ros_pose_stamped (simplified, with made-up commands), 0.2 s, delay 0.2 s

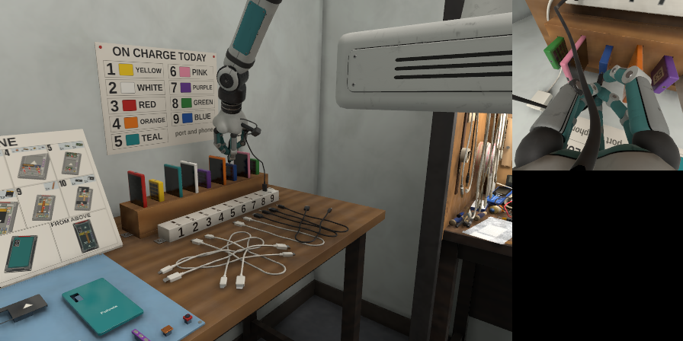R 747 -177 166, 36 -25 -90, 74 66 11, 0, tips 0 -5 144, 27 -9 147, 3 6 143, -7 9 146, -9 -2 147. Base. Camera -32 560 354, 65 -72 -23, -74 -67 -1
pose: {position: {x: 0.7471, y: -0.1767, z: 0.1662}, orientation: {x: 0.411, y: 0.883, z: -0.040, w: 0.223}}
gripper: {position: 0.0000}
thumb: {thumb_x: 0.0000, thumb_y: -0.0046, thumb_z: 0.1436}
index: {index_x: 0.0272, index_y: -0.0090, index_z: 0.1467}
middle: {middle_x: 0.0028, middle_y: 0.0057, middle_z: 0.1430}
ring: {ring_x: -0.0075, ring_y: 0.0094, ring_z: 0.1462}
little: {little_x: -0.0095, little_y: -0.0015, little_z: 0.1474}
base: {forward: 0.0000, left: 0.0000, turn_left: 0.000}

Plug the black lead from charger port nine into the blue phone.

pose: {position: {x: 0.7450, y: -0.1792, z: 0.1511}, orientation: {x: 0.411, y: 0.884, z: -0.041, w: 0.216}}
thumb: {thumb_x: 0.0000, thumb_y: 0.0088, thumb_z: 0.1344}
index: {index_x: 0.0271, index_y: -0.0091, index_z: 0.1468}
middle: {middle_x: -0.0037, middle_y: -0.0055, middle_z: 0.1348}
ring: {ring_x: 0.0014, ring_y: -0.0019, ring_z: 0.1388}
little: {little_x: 0.0041, little_y: 0.0016, little_z: 0.1394}
